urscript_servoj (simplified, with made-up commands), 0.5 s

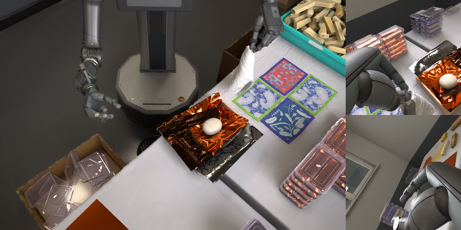R joints 21 8 105 48 -31 66, 736 -132 945, 41 89 18, 91 -42 0, 17, tips 18 31 148, 18 80 149, 7 52 89, -12 48 79, -26 46 71. L joints 32 84 138 75 -90 89, 505 391 1048, 16 -32 -93, -90 -44 0, 0, tips 18 -53 147, 19 -70 149, 8 -53 74, -12 -51 66, -26 -50 60. Torso joints 596. Camera 1337 61 1842, -55 2 -84, 1 100 2
right: servoj([0.3650, 0.1478, 1.8340, 0.8299, -0.5474, 1.1604])
right: rq_move(218)
right: set_thumb([0.018, 0.031, 0.148])
right: set_index([0.018, 0.080, 0.149])
right: set_middle([0.007, 0.052, 0.089])
right: set_ring([-0.012, 0.048, 0.079])
right: set_little([-0.026, 0.046, 0.071])
left: servoj([0.5508, 1.4731, 2.4089, 1.3032, -1.5661, 1.5542])
left: rq_move(255)
left: set_thumb([0.018, -0.053, 0.147])
left: set_index([0.019, -0.070, 0.149])
left: set_middle([0.008, -0.053, 0.074])
left: set_ring([-0.012, -0.051, 0.066])
left: set_little([-0.026, -0.050, 0.060])
set_torso([0.596])

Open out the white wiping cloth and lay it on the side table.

right: servoj([0.3648, 0.1471, 1.8345, 0.8316, -0.5475, 1.1576])
right: set_middle([0.007, 0.052, 0.088])
right: set_ring([-0.012, 0.049, 0.079])
right: set_little([-0.025, 0.047, 0.071])
left: servoj([0.8397, 1.0995, 2.4080, 1.0663, -1.7480, 1.7174])
left: set_thumb([0.019, -0.064, 0.143])
left: set_index([0.021, -0.058, 0.145])
left: set_middle([0.008, -0.054, 0.075])
left: set_little([-0.026, -0.049, 0.061])
